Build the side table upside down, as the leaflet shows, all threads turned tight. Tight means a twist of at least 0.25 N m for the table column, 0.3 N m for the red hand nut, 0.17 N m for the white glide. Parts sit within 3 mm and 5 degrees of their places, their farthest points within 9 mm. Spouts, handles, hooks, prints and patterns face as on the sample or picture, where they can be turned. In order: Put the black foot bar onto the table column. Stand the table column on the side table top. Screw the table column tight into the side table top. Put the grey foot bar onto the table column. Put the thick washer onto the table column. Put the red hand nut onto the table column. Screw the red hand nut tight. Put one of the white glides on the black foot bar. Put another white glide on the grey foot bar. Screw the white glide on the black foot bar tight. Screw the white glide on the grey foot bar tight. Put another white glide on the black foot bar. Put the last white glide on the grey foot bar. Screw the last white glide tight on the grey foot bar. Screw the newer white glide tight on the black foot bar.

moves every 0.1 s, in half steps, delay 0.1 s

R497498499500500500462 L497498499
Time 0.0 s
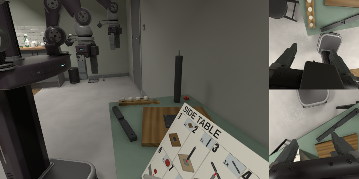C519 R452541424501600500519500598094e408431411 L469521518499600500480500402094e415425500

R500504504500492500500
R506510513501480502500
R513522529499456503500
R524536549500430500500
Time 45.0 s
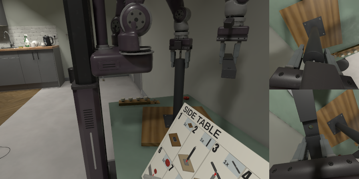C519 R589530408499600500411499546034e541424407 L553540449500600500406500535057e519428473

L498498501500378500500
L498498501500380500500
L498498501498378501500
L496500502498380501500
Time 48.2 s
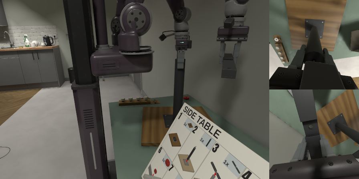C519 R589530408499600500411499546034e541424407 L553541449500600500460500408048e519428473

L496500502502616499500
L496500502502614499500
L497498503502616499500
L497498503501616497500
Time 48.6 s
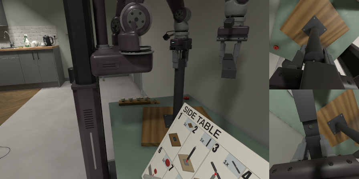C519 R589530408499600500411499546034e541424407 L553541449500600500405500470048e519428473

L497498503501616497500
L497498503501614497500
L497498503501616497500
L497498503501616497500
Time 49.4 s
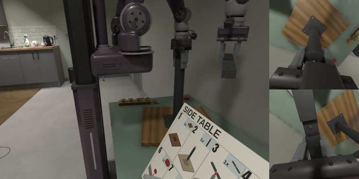C519 R589530408499600500411499546034e541424407 L553541449499600501482499598048e519428473

L496498502499570498500
hold
L499498503499506498500
hold
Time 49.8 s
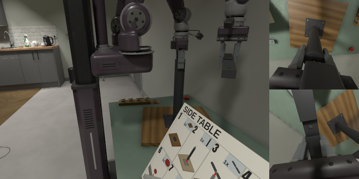C519 R589530408499600500411499546034e541424407 L553541449500600501511499599048e519428473

hold
L496498502499510498504
L496498502499516498500
hold
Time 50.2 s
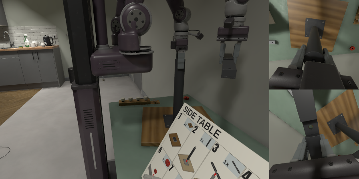C519 R590530408499600500411499546034e541424407 L553541449500600500516499599048e519428473

hold
L496498502500506500500
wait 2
L496498502500504500516
hold
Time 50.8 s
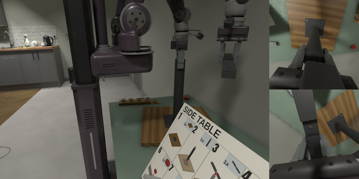C519 R589530408499600500411499546034e541424407 L553541449500600500517499598048e519428473

hold
hold
L498496501
L498484501497500499500
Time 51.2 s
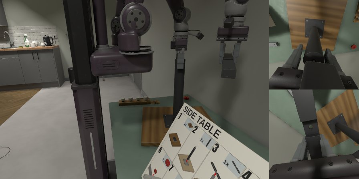C519 R589530408499600500411499546034e541424407 L553541449500600501519499598064e519428473

L498466501497498499500
L497440503
L497424503500498500500
L503426501500496500500
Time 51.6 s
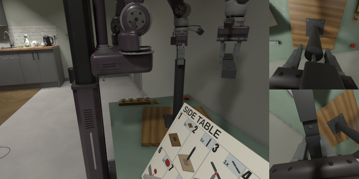C519 R589530408499600500411499546034e541424407 L553532449501600499518501598064e513423477

L511444504501490502500
L534482518501474502500
L553520536500458500500
L554552563500446500500
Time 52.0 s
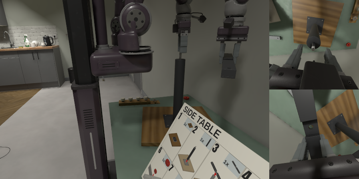C519 R589530408499600500411499546034e541424407 L558524451500600499504501600064e515422479

R497496503 L544572585500442500478
R490490513497498499500 L534584597500442500500
R482484528497496499500 L524590599501442497500
R470474550500490500500 L519592597501446497500
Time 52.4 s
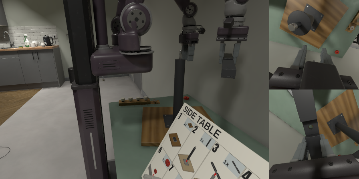C519 R589529409500600500411500545034e539423408 L568540468499600499463501593042e528430484

R457464571500486500500 L515594594502448499500
R444458590500482500500 L516596596502448499500
R438454602501478502500 L518596595501450497500
R437454604501474502500 L519594592501450497500
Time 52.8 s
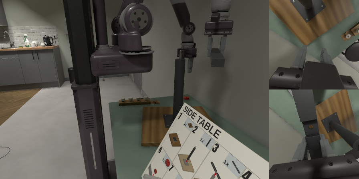C519 R579522425501600499406501535034e528418414 L572559488499600499432500573042e541443494

R438456606501474502500 L519596592502450499500
R440460601501474502500 L520596590502450499500
R444468595501476502500e483498512 L517590584502454499500e543580558
R452482580501480502500e484504518 L514580572503460497500
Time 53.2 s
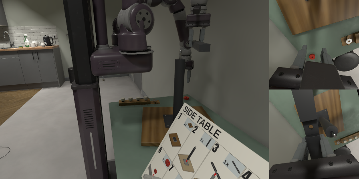C519 R567514447501600499402501517034e519416418 L577580506499600498410500544042e551460506

R460498563501484502500e494506520 L511566561503468497500
R476514535501490502500e504508520 L510546543501476497500
R489526514e512506517 L507534532502482499500
R496524502 L504522520502490499500
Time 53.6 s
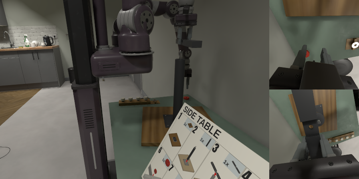C519 R560514459500600499400500508034e519417422 L580591517500600499403500525042e554470513

R499512498 L502510510502494499500
R497504499
L498498501
hold
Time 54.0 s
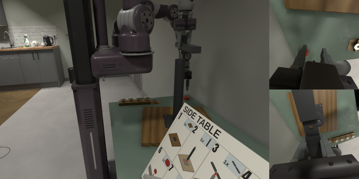C519 R560518459500600500400500508034e521418423 L580595520500600499402500519042e555473515

hold
hold
hold
L498498496
L500498496
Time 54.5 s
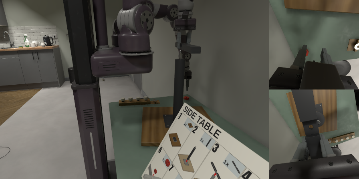C519 R560518459500600500400500508034e521418423 L580595520500600500402500520042e555473514

hold
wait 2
R497496497
R492496497
R488496497
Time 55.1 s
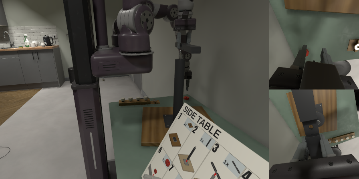C519 R560518459500600500400500508034e520418423 L581595520500600500402500520042e555473514

R485496496
R485494496500498500500
R486494498
R488496497
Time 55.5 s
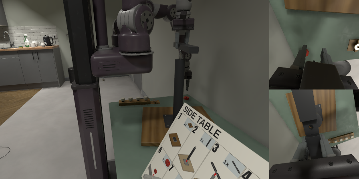C519 R557518459500600500400500507034e518417422 L581595520500600500402500520042e555473514

R488496497
R490498498
R493500499
R497504499
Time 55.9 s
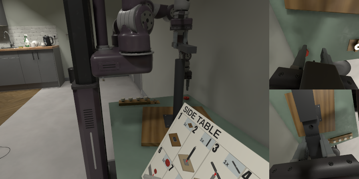C519 R555518458500600500400500507034e518417422 L581595520500600500402500520042e555473514

R497506499
R499508498
R497508497
R497508497
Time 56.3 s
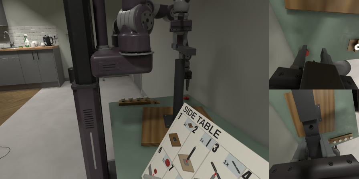C519 R555520458500600500400500507034e518417423 L581595520500600500402500520042e555473514

R497508499
R499508498
R499508498
R497508499
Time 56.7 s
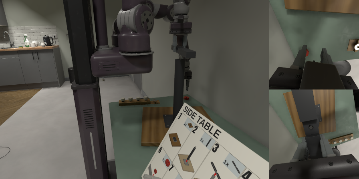C519 R555523458500600500400500507034e520418424 L581595520500600500402500520042e555473514

R497496499
hold
hold
hold
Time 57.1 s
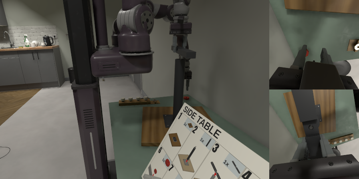C519 R555523458500600500400500507034e519418424 L581595520500600500402500520042e555473514

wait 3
R497498499
R496498502
R496498500
R497498497
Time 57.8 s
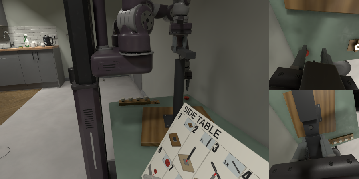C519 R555523459500600500400500507034e519418424 L581595520500600500402500520042e555473514

R499498498
hold
hold
hold
R497502499
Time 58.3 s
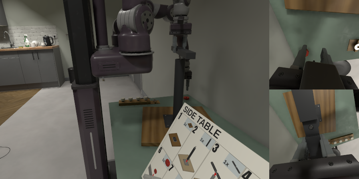C519 R555523459500600500400500507034e520418424 L581595520500600500402500520042e555473514

R497506497
R497508497
R499508498
R499508498
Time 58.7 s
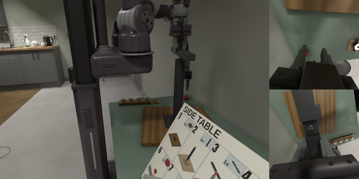C519 R555525459500600500400500507034e521419425 L581595520500600500402500520042e555473514

R497508499
R497508497
R497508497
R499508498
